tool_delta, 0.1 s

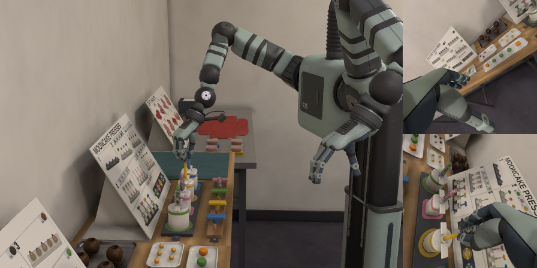R -58 481 1485, 0 100 0, -76 0 -65, 8, tips 13 28 104, 20 48 105, 5 49 105, -8 37 47. L 271 352 954, 0 100 0, 97 0 25, 81, tips 13 10 103, 18 -89 104, 3 -89 105, -11 -90 102. Base. Camera 625, 0 26 96, 100 2 0

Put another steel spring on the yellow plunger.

R500500509500500500492t501508498i499495498m500496498r500500500 L500500500500500500500 B500500500
